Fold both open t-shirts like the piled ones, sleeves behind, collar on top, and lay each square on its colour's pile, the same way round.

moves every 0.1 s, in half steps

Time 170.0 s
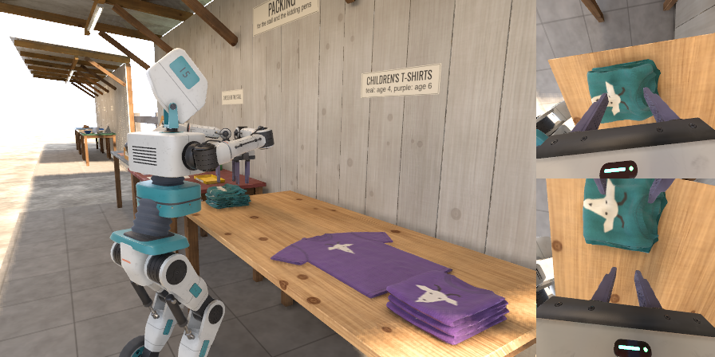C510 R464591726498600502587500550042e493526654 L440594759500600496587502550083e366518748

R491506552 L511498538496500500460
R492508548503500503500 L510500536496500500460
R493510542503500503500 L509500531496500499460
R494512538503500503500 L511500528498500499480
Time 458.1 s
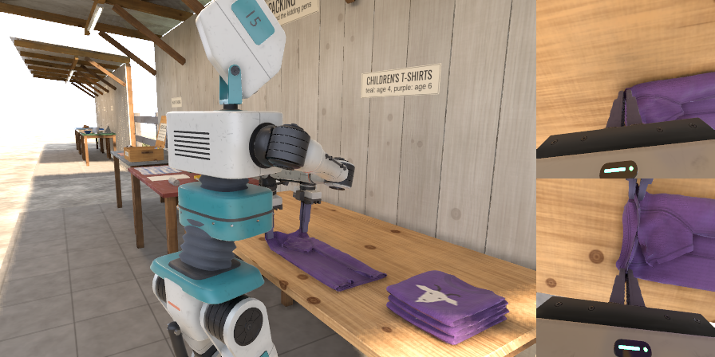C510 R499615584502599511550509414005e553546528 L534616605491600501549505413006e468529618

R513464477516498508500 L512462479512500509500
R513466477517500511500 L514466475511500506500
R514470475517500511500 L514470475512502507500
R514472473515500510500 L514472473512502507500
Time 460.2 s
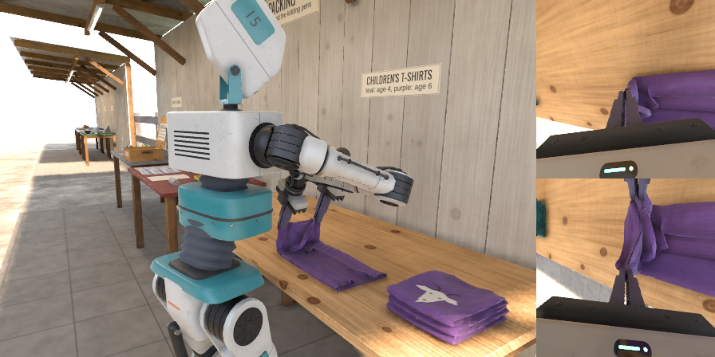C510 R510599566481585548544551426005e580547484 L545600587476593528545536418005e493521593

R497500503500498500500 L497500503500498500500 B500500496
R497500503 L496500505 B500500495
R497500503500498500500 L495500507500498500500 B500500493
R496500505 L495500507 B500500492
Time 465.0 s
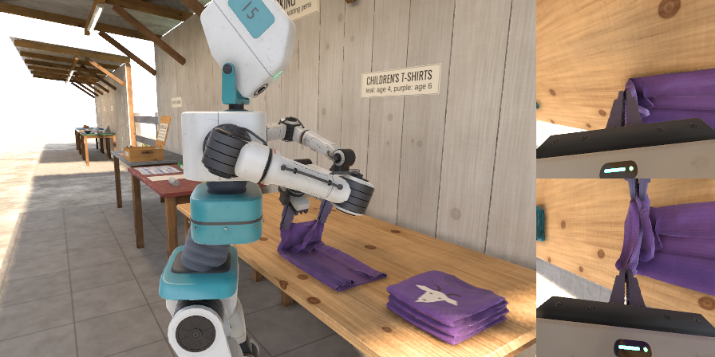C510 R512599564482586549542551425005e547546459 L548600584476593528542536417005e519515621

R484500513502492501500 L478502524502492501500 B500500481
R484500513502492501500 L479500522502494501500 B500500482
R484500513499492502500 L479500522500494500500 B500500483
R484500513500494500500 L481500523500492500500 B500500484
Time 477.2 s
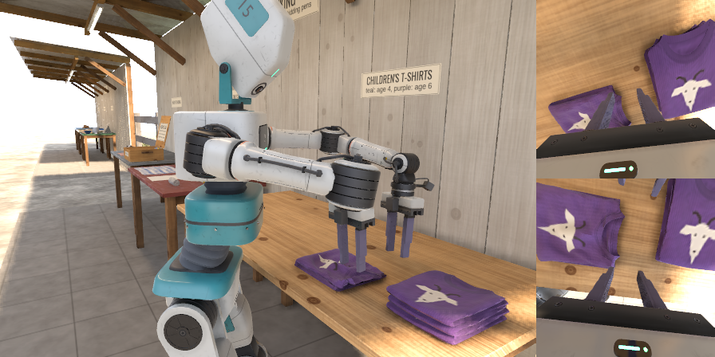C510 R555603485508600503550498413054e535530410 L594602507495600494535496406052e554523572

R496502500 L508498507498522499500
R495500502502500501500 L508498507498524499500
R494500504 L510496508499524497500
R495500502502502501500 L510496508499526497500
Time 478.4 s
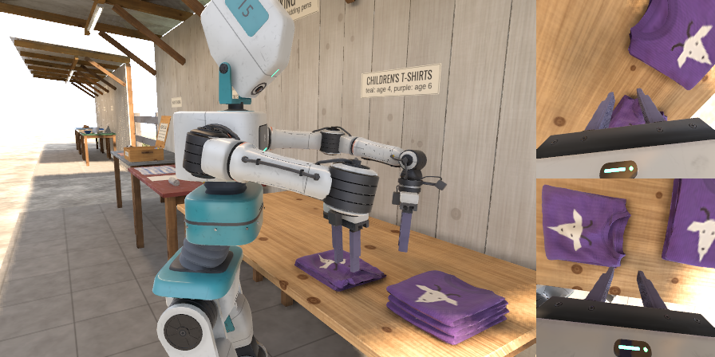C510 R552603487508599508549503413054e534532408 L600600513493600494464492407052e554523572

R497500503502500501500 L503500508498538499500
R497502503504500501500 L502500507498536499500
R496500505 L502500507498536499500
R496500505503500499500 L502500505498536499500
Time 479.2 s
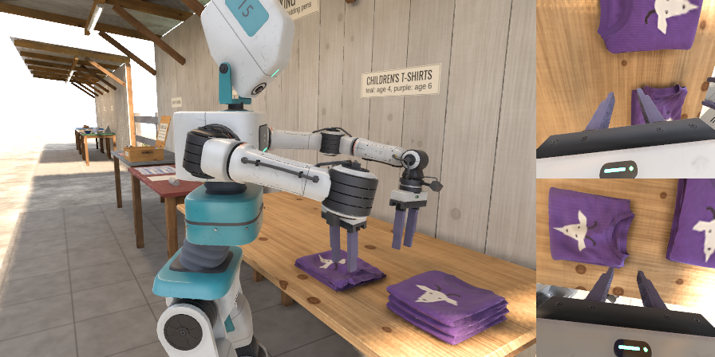C510 R550603489508599511550506413054e533533407 L600600516490599496419489442052e554524571

R498502506 L496502505498536499500
R499502504502500501500 L494502504497536501500
R499502504 L494504504496534500500
R499502504503500499500 L494504504496534500500
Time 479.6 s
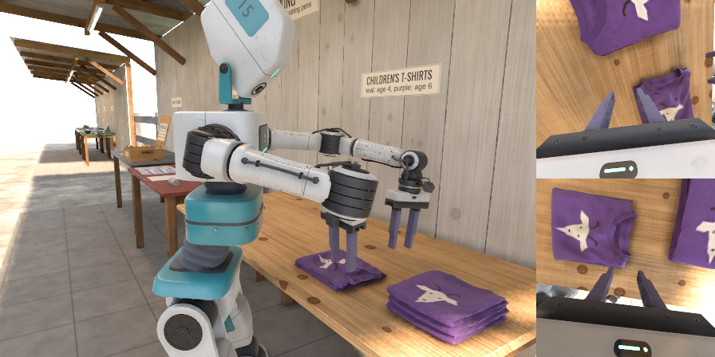C510 R550604490507599513550507414054e533533407 L599601517489599496407488466052e554525572

R499502504 L492504503497536501500
R499504504502500501500 L492504503497536501500
R498504506502498501500 L493504502497536501500
R498504506502498501500 L492504503497534501500
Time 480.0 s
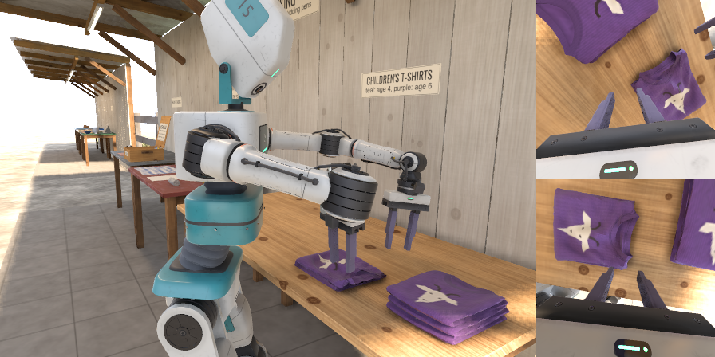C510 R549605491507599514551508414054e533534407 L597602517487599497401487494052e554525572

R499504504 L490506503497534501500
R500504504502500501500 L490508503497536501500
R500504504 L490508503497534503500
R499504504 L490506503497534503500
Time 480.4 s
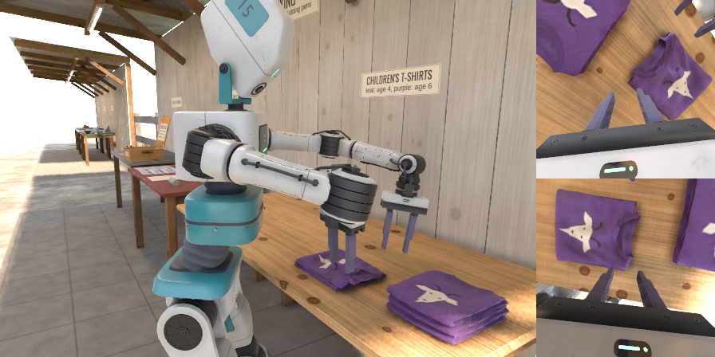C510 R549606492507599515551510414054e533535407 L595604518485599499403486521052e553526573

R498506506502498501500 L489506502497534501500
R499506504 L489508502497534501500
R500506504502500501500 L491510501497532503500
R500506504 L491510501499532504500
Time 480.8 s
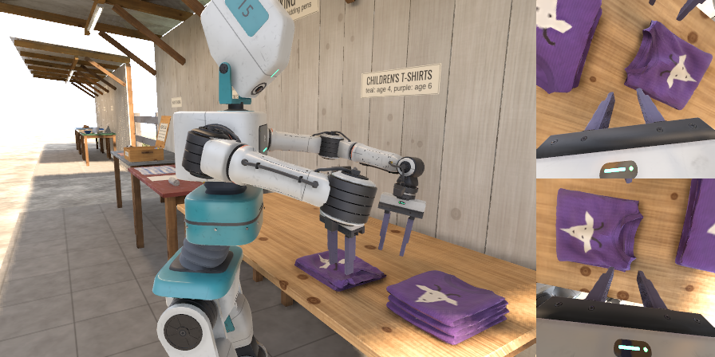C510 R549607493506598516551511415054e533536408 L593605518483599500412485546052e553527573

R500506504502500501500 L489508500499532502500
R500508504504500501500 L487510499497532501500
R500510506 L487514499497532503500
R500512504502500501500 L485518499499532504500
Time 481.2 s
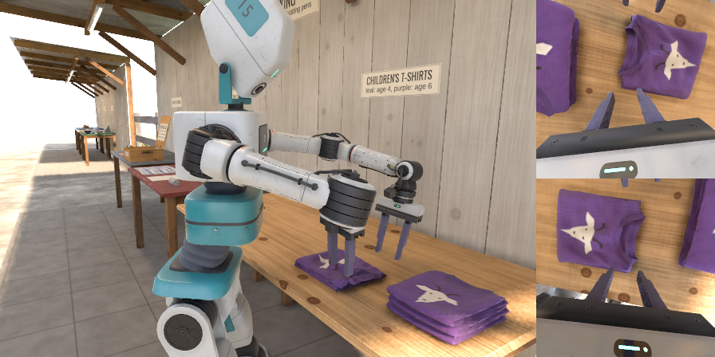C510 R549609494505598518551513415054e533537408 L590608518482598503427485566052e553529572

R500516504504500501500 L484520496500530504500
R500518504 L484520496500526504500
R500516504502500501500 L486520497499522502500
R500516506 L488520498497518501500
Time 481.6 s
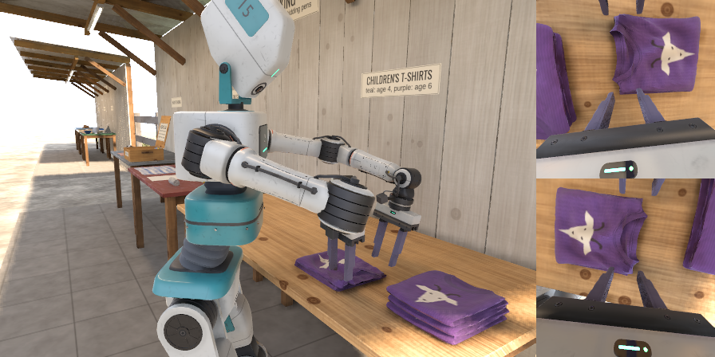C510 R549613495505598520551515415054e532540408 L587613518481598507442483579052e553531570

R500518504 L491518501497514501500
R500518504 L493518502499510502500
R500516504 L496518500499506502500
R500516504 L497518501498506499500
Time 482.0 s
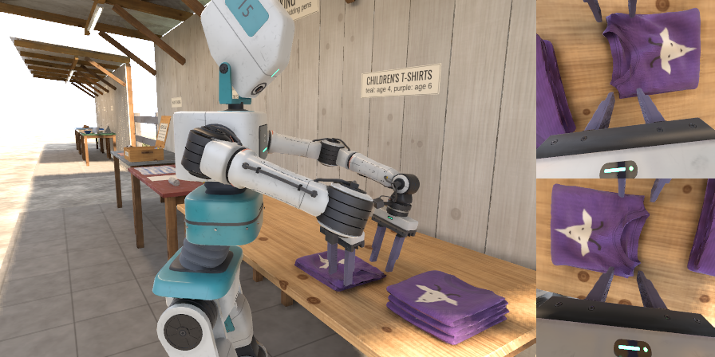C510 R549617496505598520551515415054e532542409 L585617518480598507448484584052e553533570

R499516504 L497516503
R499516504 L497514503500502500500
R500514504 L497514501499502502500
R501512503 L497512501
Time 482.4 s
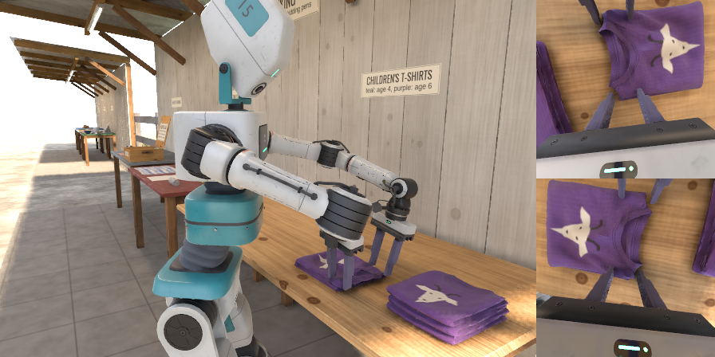C510 R549620497505598520551515415054e532544410 L584620518480598507450484585052e552535570

R499510502 L499510502500502500500
hold
R500502500
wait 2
L500500500
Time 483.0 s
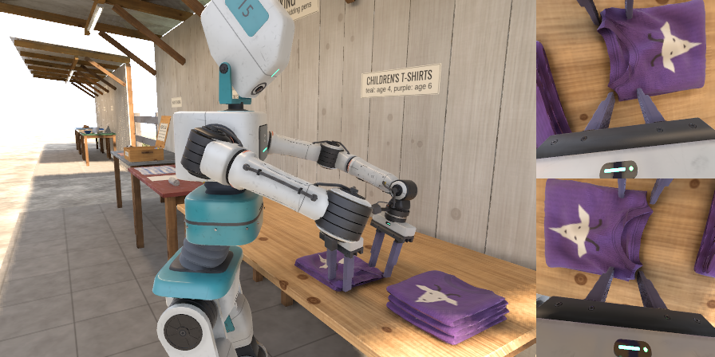C510 R549621497505598520551515415054e532545411 L584621518480598507450484585052e552535570

R498504499 L497506501
R498508499 L497508501
R498508499 L497508501
R498506499 L499508502
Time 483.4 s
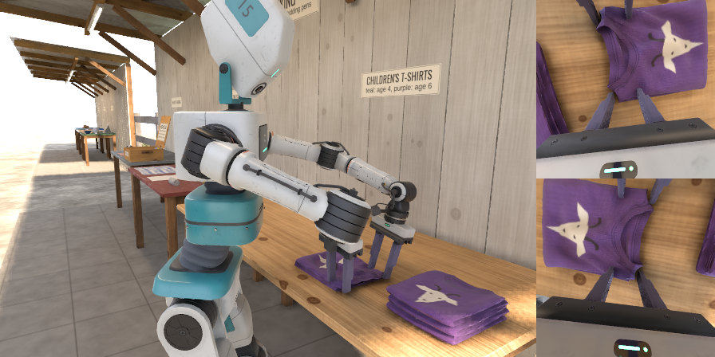C510 R549622497505598520551515415054e531545411 L584622519480598507450484585052e552536570

R497506501 L497508501
R499506502 L497508501
L497508501
L499508502
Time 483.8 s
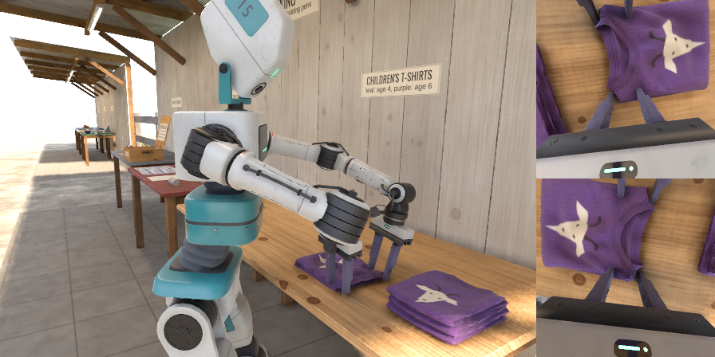C510 R549623497505598520551515415054e531546411 L584623519481598507450484585052e552537571

R500502500
R500504500
R502504501
hold
R502506501
hold
hold
R502504501
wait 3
R502504501502500501492 L499506502502500501492
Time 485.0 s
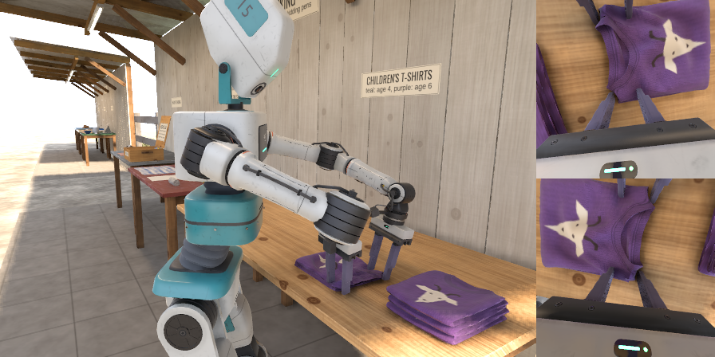C510 R548623497505598520551515415054e531546411 L584623519481598506450485585052e552537571

hold
hold
R500504500502498501492
R500504500 L500506500499500502492
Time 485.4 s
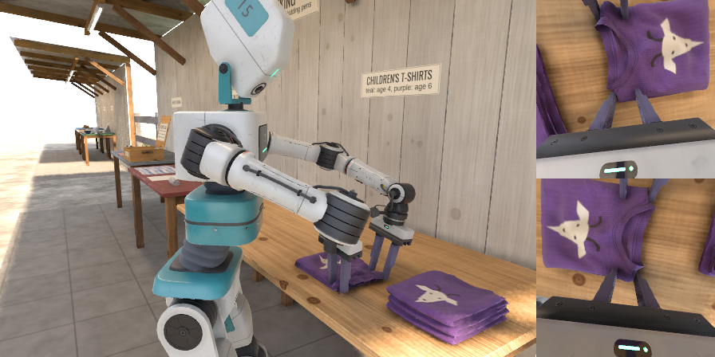C510 R549624497504598521551515416038e531546411 L584624519481598507450484585044e552537571

R500504500500500500492
R502506501 L500504500500500500492
R502504501500500500492
L500506500500500500492
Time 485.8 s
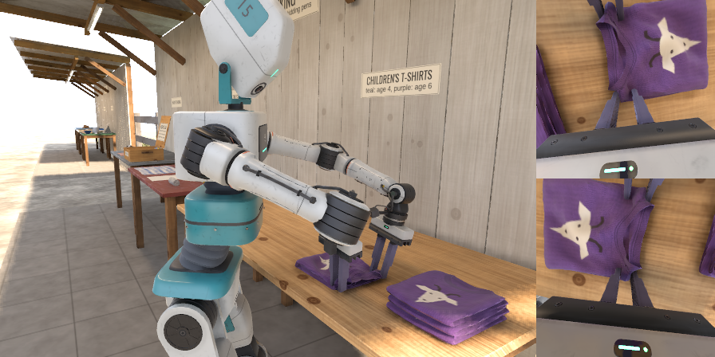C510 R549624498504598521552516416023e531546411 L584624519480598507451484585030e552537571

R501506498500500500492
L500506500500500500492
R501506496497502501493
L501506498500500500493
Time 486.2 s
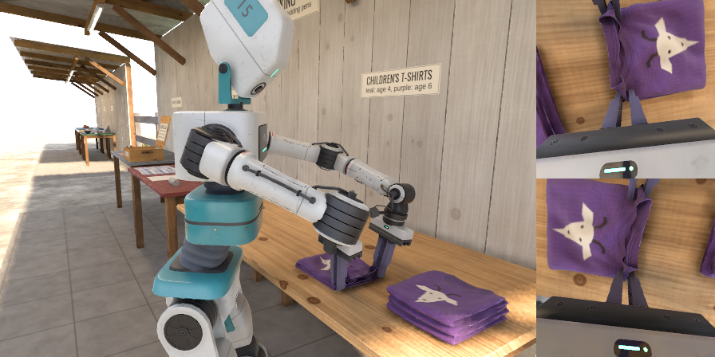C510 R549624498504598521551516416011e531546411 L583624519480598507450484585016e552537571

R501508496498500499496
L501508498498500499496
hold
R501506496
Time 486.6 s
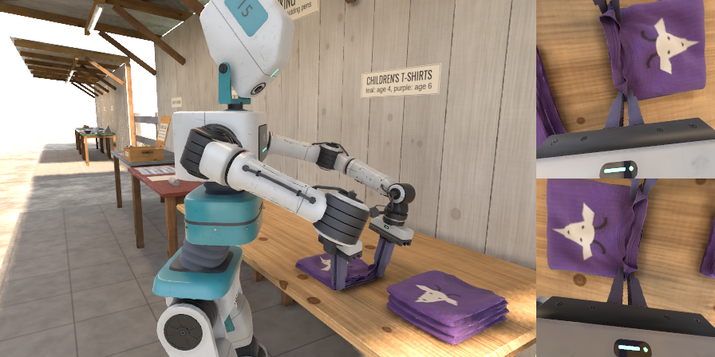C510 R549624498505598521552516416009e531546411 L583624519480598507451484585009e552537571

R500506496497500501497 L501508498500500500500
R500508496497500501497 L501508498500500500497
R501508496497502501497
hold
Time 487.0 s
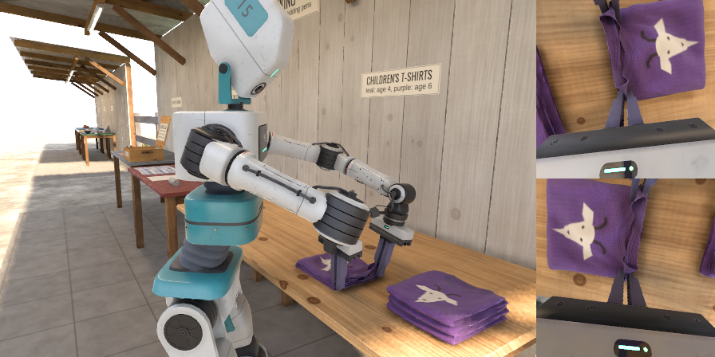C510 R549624498504598521551516416008e531546411 L583624519480598507451484585008e552537570

R500506496497500501497
L500508500500500500497
R501508498
L500508500498500499497
hold
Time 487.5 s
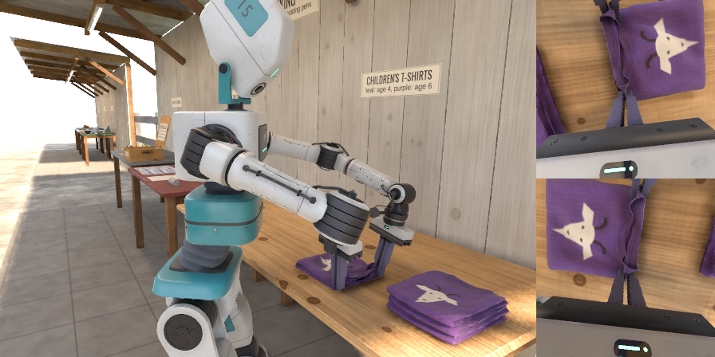C510 R549624498504598521551516416008e531546411 L583624519480598507451484586007e552537570

hold
R500506496 L500510500
R500506496500500500500
hold
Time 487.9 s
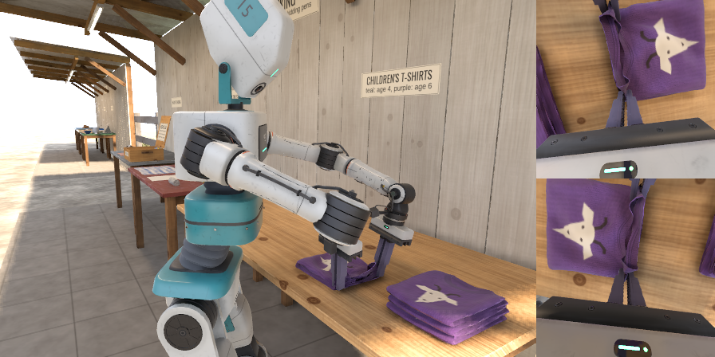C510 R549624498504598521552516416008e531546411 L583624519480598507451484586007e552537571

R501508498
L500508500
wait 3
R498496499496500500500 L499496502500498500500
R497484501 L499484504
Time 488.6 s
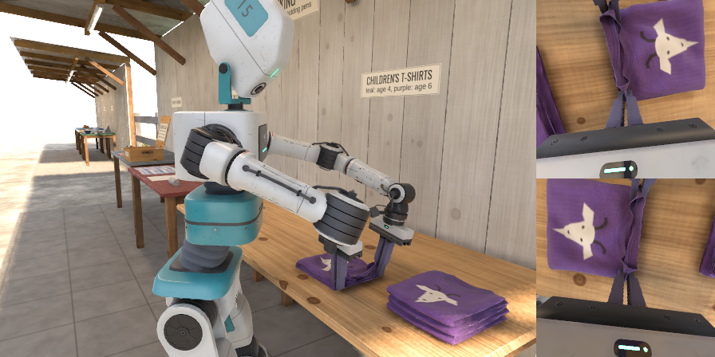C510 R549623498504598520552515416008e531546411 L583623519480598507450484585006e552537571

R496472505496500500497 L499472508496498499500
R495466509496500499500 L496466509
R494464511497500497500 L496464509496500499500
R495464509496502499500 L495464507496500499500
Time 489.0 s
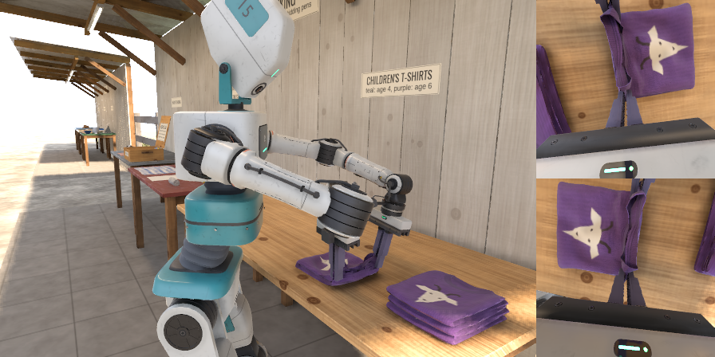C510 R547616499505598518552513415007e534543413 L583616521481598504450487585006e552533577

R495464509496500499500 L495464509
R495466509496500499500 L496466509498500499500
R496472505 L497472507496500499500
R496482505498500499500 L498482506
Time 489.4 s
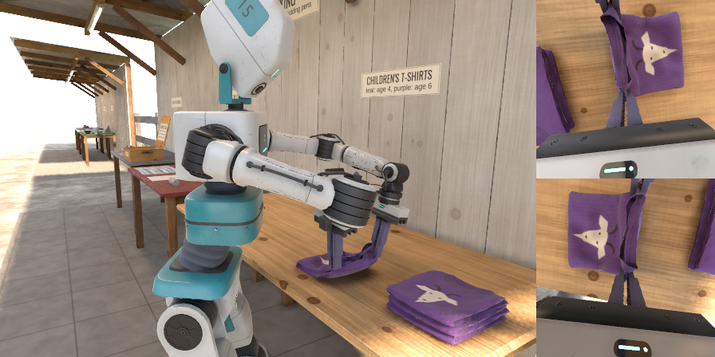C510 R546609501506599516551510415007e536539416 L582609523482598502449489586006e551529582

R499490504 L499490502
hold
hold
hold
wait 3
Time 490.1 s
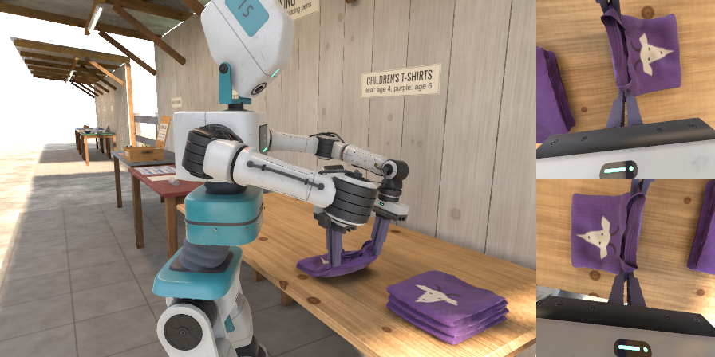C510 R546608501507599515551510415007e536538416 L582608523482598502449490586006e551529583

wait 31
L499498502
R499492502 L497492503499500497500
R496484505499498497500 L496482505
R495478507 L495476507498498499500
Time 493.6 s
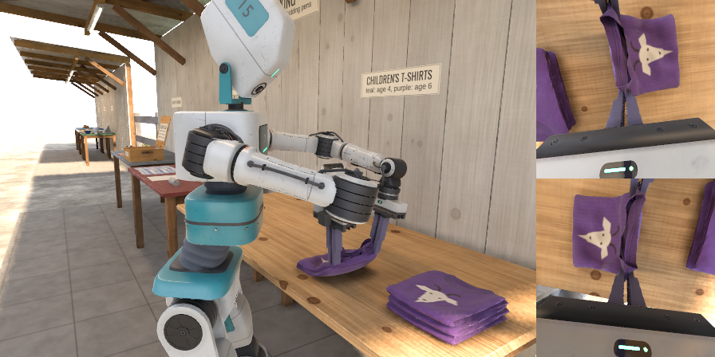C510 R546606502507599515552509415007e536538417 L581606524483599501449491586006e551528584

R495474507499500497500 L495474507498498499500
R495468509496500499500 L495470507496498499500
R495464509496498499500 L495464509
R495462509496498499500 L493460512496498499500
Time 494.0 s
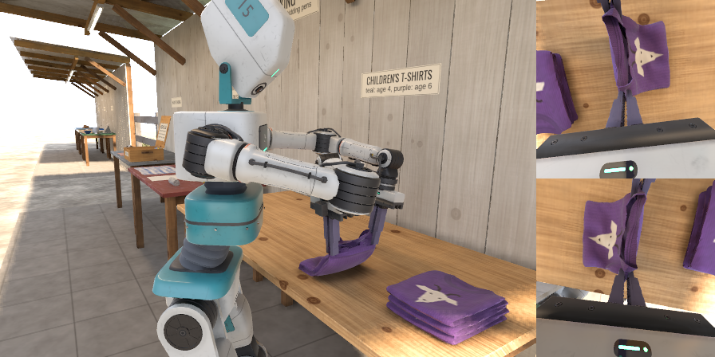C510 R545599504509599513553507415007e538534420 L580599525484599499448493585006e549525589

R496458505496498499500 L493456508497498497500
R496452505496498499500 L493452506497498497500
R497448501497496497500 L493450506496496499500
R500444496497494497500 L496444505498494499500
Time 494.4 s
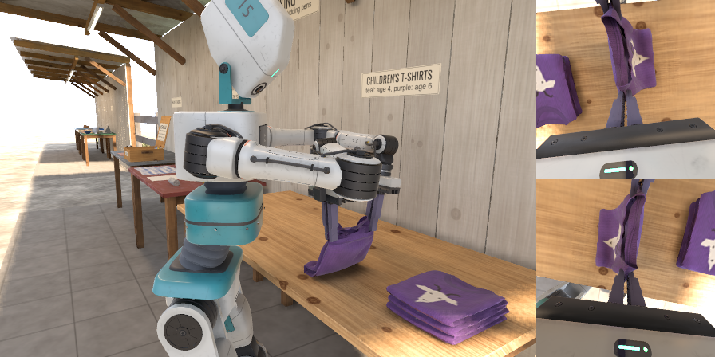C510 R544588505510599511555504416007e540528422 L578588527487599495446497584006e548520594

R501440492498492499500 L495440502498492499500
R502438488498490499500 L494436500498490499500
R504436484496488499500 L494436500498486499500
R505438482496484499500 L492440499498484499500
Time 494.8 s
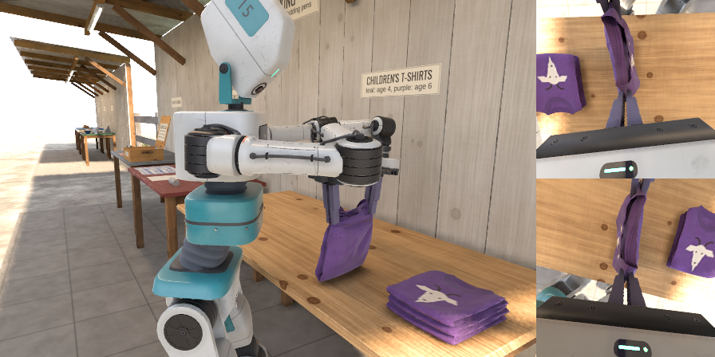C510 R544575502511599510561501421007e540520421 L577574527488599493439499579006e546515596

R508444479498482499500 L490446498498482499500e492468510
R511454476498482499500 L490454498498480499500e492472510
R512464475498480499500 L491462495498480499500
R515468467497478497500 L493468491498478499500
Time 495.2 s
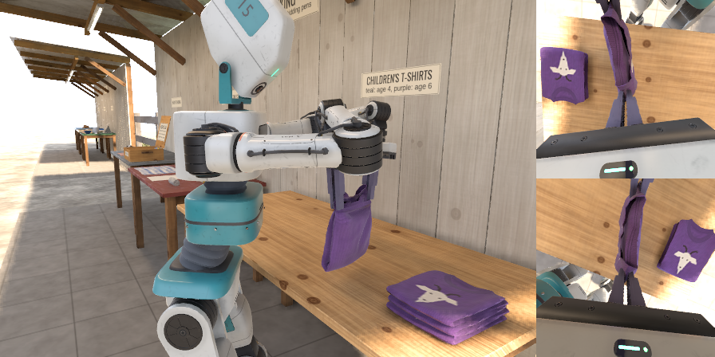C510 R546564497510599510572500430007e539515417 L575564527491599490428500570006e545509598

R519470460497476497500 L495468485497476497500
R525470456497474497500 L495470479497472497500
R529472451497472497500 L495472473499470497500
R533474446497470497500 L498474467499470497500
